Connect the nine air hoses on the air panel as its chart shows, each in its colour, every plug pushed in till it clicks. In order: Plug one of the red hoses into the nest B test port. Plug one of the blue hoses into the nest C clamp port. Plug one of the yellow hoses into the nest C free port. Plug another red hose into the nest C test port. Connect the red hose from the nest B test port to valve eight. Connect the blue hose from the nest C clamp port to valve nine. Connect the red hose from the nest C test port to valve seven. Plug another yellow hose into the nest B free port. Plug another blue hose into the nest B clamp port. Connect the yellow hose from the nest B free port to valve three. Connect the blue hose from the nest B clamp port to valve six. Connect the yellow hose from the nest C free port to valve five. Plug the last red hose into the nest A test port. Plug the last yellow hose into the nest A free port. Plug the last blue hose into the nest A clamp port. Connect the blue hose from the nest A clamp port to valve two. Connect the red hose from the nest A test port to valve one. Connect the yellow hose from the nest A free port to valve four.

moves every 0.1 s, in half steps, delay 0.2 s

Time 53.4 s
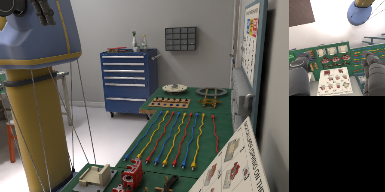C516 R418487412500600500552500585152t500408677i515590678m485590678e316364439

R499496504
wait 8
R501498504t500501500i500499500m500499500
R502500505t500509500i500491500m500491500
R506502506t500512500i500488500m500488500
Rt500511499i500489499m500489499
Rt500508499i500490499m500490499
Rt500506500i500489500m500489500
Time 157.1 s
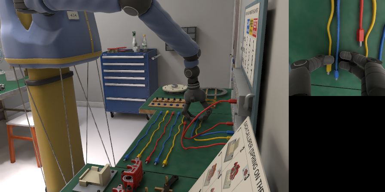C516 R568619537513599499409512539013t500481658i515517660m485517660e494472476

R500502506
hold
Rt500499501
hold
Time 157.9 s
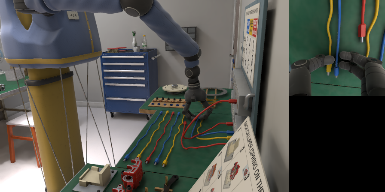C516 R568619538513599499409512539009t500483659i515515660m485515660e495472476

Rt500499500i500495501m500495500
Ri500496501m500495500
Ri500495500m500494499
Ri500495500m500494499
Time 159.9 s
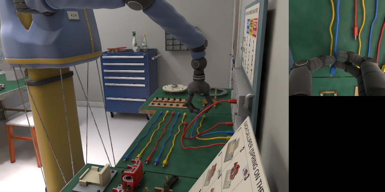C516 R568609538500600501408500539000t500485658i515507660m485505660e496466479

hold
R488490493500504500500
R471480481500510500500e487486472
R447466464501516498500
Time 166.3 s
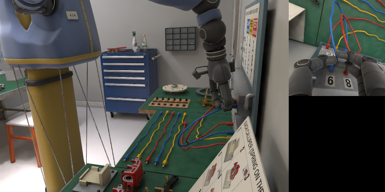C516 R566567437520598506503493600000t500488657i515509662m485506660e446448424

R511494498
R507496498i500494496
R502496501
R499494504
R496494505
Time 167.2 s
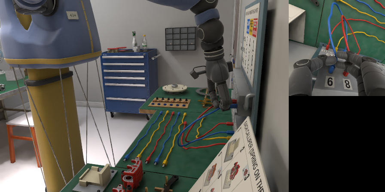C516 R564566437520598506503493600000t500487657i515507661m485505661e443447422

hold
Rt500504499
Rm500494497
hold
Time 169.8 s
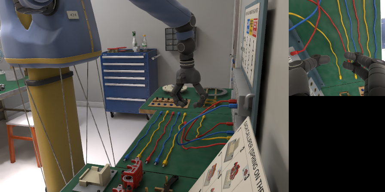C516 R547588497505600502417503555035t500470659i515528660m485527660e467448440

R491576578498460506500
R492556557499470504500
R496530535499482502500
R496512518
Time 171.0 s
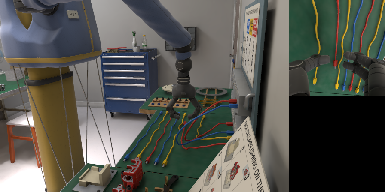C516 R545607514499600501404499526032t500472659i515527660m485526660e481458454

R508542507506502506500i500495500m500495500
R504542506505502504500t500502500i500496500m500495500
R501536504503502503500t500502499m500496500
R499524502t500499499i500499500m500499500
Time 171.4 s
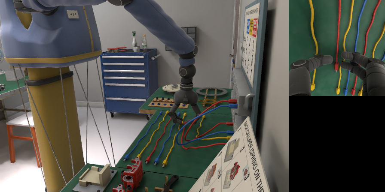C516 R546616515495600505404494528019t500478659i515519660m485520660e482465456

R499514502t500503498i500497499m500497499
Rt500502500i500499500m500499500
Rt500502499i500497499m500498499
Rt500505498i500495498m500495498
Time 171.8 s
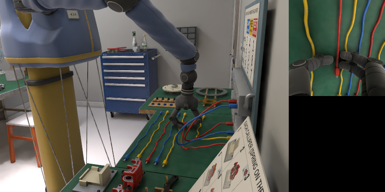C516 R546620515494600505404493528014t500481658i515517660m485517660e483468457

Rt500500501i500500501m500500501
R501500503t500502502i500497501m500497501
R501502503t500503502i500496501m500496501
Rm500495500
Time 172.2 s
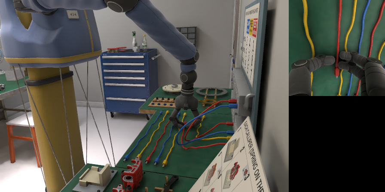C516 R546620515494600505404493528010t500483658i515516660m485515660e483469458

Rt500504501i500500499m500495500
Rt500504500i500501499m500495500
Rt500504500i500501500m500495500
R497504503t500504500m500494499
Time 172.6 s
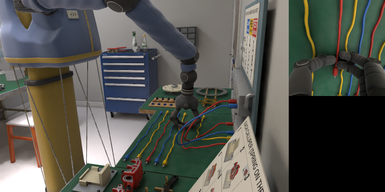C516 R547620515494600505404493528004t500487659i515516660m485510661e483469458

Rt500504500m500494499
Rt500499500m500498499
Rt500502499i500498499m500497498
Rt500504498i500496499m500496497
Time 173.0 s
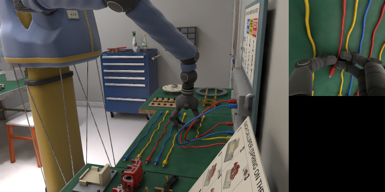C516 R547620515495600505404493528002t500487659i515516660m485507661e483468458

Rt500505497i500496498m500495497
hold
R497498503t500505498
R497492503499500497500
R499480504497500497500
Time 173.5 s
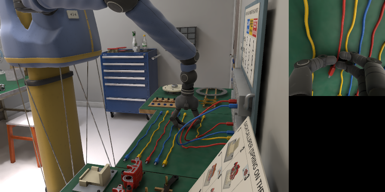C516 R546620515494600505404493528001t500488658i515515659m485507660e483469457

R499468504496500494500e503476499
R499460504496500494500
R497458503496500494500
R497462501495500496500
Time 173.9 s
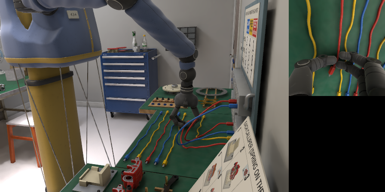C516 R546616516498600503404497528000t500488658i515514659m485508661e482464456

R497474501
R499486502498500499500
hold
hold
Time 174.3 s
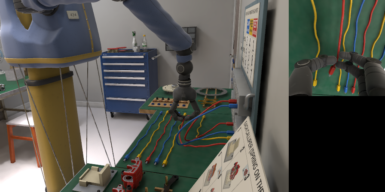C516 R546609516500600500404500528000t500488658i515515659m485508661e481460455

R487486495498508499500
R471472487498516499500
R451450471496532499500
R435432457494546498500
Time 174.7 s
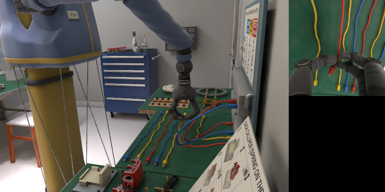C516 R544608514501600499405501532000t500488658i515515659m485508661e479458452

R436416443494556498500e436454436
R448410432494560498500e436448443
R479408422494562498500e442448453
R507412415494560498500
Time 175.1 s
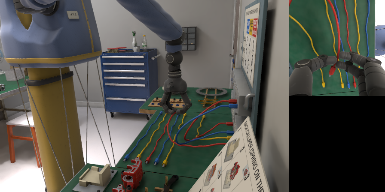C516 R532593504502600496422505562000t500488658i515514659m485508661e466448439

R539418412495556496500
R559428415495550496500
R573438418495546496500e501476504
R582444421493542495500
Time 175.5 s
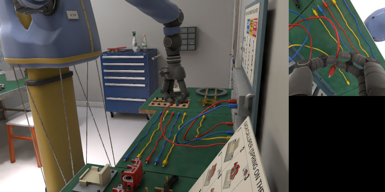C516 R536575485503600491455509589000t500488658i515514659m485508661e457440433

R584456426494540494500
R582470434496536494500
R562486452496528494500
R544498473497518497500e527512520
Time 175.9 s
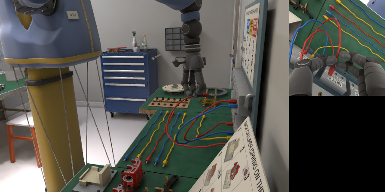C516 R553565468503599488485512598000t500488658i515514659m485508661e461438436

R528504487497510497500e525508520
R521500495e520508516
R513498500
hold
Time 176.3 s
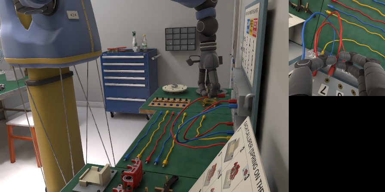C516 R562565462504599486498514599000t500488658i515514659m485508661e465439440

R499498502
R499498502
hold
hold
R502498501501498504500
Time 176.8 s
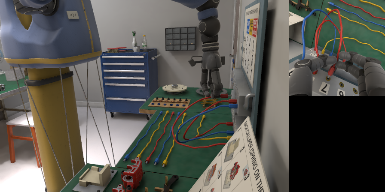C516 R564565461504599486498514599000t500488658i515514659m485508661e465439440

R504498499503494510500
R507498498502494511500
R506498500502496511500
R508498501502498507500
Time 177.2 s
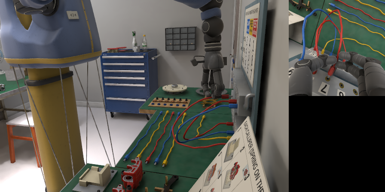C516 R564565461499599487494513599000t500488658i515514659m485508661e469440443

R509496499
R506496500
R506496500
R506496502
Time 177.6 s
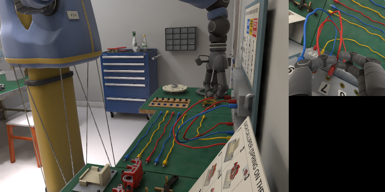C516 R566565460496599488493511599000t500488658i515514659m485508661e471440445

R506496502
hold
hold
hold
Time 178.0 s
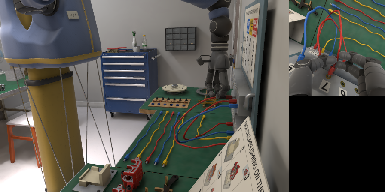C516 R567565460496599488493511599000t500488658i515514659m485508661e472440446

R507496498
R516494497
R520494497
R522494497
R524496498m500494497
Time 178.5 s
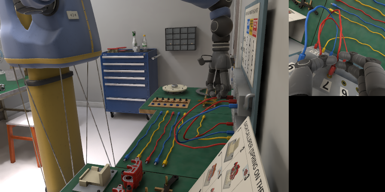C516 R569565459496599488493511599000t500489658i515514659m485508661e474441448

R525496496i500497499
R520498497
R517498495
R514498497t500501499i500498499m500493497
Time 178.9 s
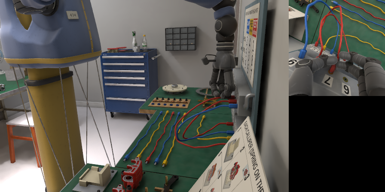C516 R572565459496599488493511599000t500491658i515514659m485509661e476442450

Rm500494497
hold
Ri500498499
hold
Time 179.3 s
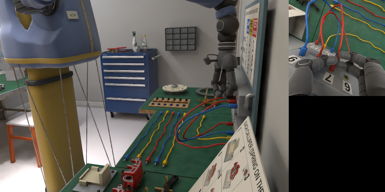C516 R574565459496599488492511599000t500490658i515515660m485510661e476442451

hold
R502496501
R497498501
R495498502
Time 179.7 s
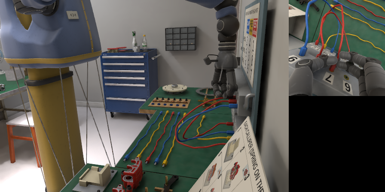C516 R574565458496599488492512599000t500490657i515515660m485510661e476442450

R494498504m500494498
R492496504
R492496504
R492498504
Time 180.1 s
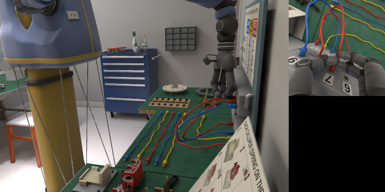C516 R573565459497599488493512599000t500490658i515515660m485508661e475441449

hold
R494498504t500502499
hold
hold
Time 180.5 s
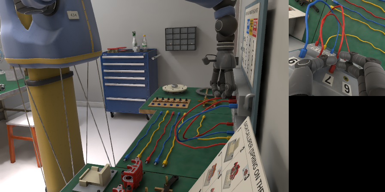C516 R572565459497599488493512599000t500489658i515514659m485507661e475441449

R497496503
R499494504t500497500i500502500m500502499
R499490504t500488501i500509501m500513500
R498482506t500483503i500513501m500515499
R495476507t500485502m500517500
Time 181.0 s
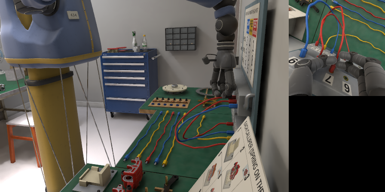C516 R572564459496599488493512599006t500485658i515517660m485510660e475441449

R491470512500498500500i500506500m500511500
R482456521502494501500t500497499e496456505
R469450538501488503500e490440505
R457476572503474503500t500500499e488464498
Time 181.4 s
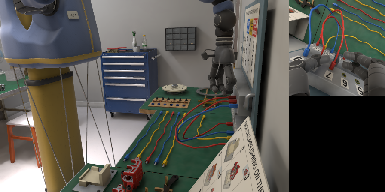C516 R570558461497599489491511599034t500470660i515527660m485527660e473435448

R446514602505462504500e495496496
R447542611505458504500e503514499
R451554610507462505500e511526504
R451560610508464503500e516530508
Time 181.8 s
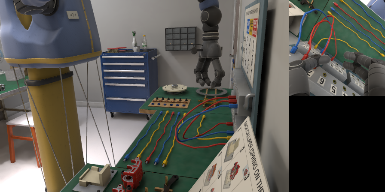C516 R560559479497599490467509594035t500470659i515527660m485528660e471430448

R451560610506464502500e517546506
R451560610506464502500
R452560608506464502500
R452560608506464500500
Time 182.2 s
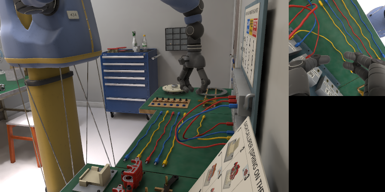C516 R550573502498600493443505582035t500470659i515527660m485528660e475438450

R452562608506466500500
R450562607506466502500
R452560608504464499500e535540538
R452560608504464499500e536544543
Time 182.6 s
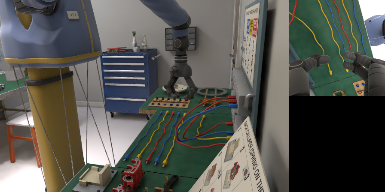C516 R540586524498600496423501564035t500470659i515527660m485528660e481447456

R453558606504466499500e538546548
R454558602506466500500e535546549
R459550594504470499500e532544546
R466542569504478499500e522540534
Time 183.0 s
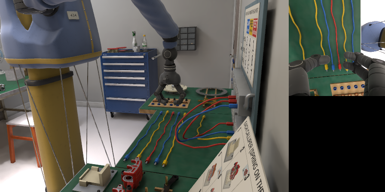C516 R530599547499600499409500542035t500470659i515527660m485528660e490454467

R482520544503486499500
R491508520
R495504509500498500500
hold
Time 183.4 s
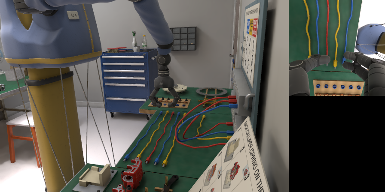C516 R525606557499600500405499531035t500470659i515527660m485528660e494460474

hold
hold
R501508498503502499500t500509500i500495500m500495500
R500518494503504499500t500511500
R500530489503506499500t500504500i500495500m500495500
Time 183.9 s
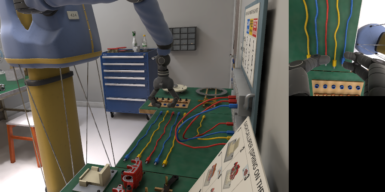C516 R525607557500600501405500531032t500472659i515527660m485527660e493461473

R500536487503506497500t500501500i500495500m500495500
R500542489503504497500t500501500i500495500m500495500
R498540493503504499500i500496500m500496500
R499530497t500499500i500499500m500499500
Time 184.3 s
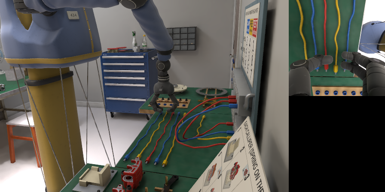C516 R525615554501600503406500535019t500479659i515520660m485520660e491467470

R499518502t500502498i500497498m500497498
R503506510501498498500t500502500i500499500m500499500
R504500518t500502499i500498499m500497499
R506498524500496500500t500505497i500495498m500495498
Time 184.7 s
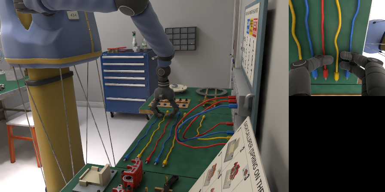C516 R525620554501600504407500535014t500480658i515517659m485517659e491471469

R508500524500496500500t500500501i500500501m500501501
R506502517
R502502511500498500500
Ri500502500m500503501
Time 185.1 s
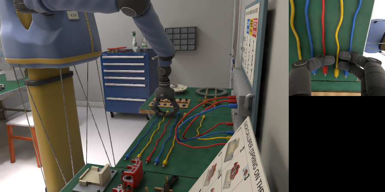C516 R527620558501600504406500534011t500482658i515516660m485516659e492472472

Rt500498501m500502501
hold
hold
Ri500501501m500502502
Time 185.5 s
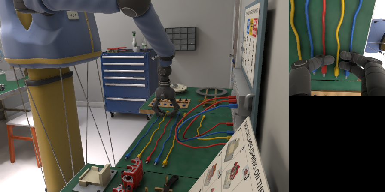C516 R527620558501600504406500533013t500481659i515517660m485517660e492472473

hold
R499502504t500505500i500496500m500496500
R497504503i500495500m500495500
Rt500505500i500495500m500494500
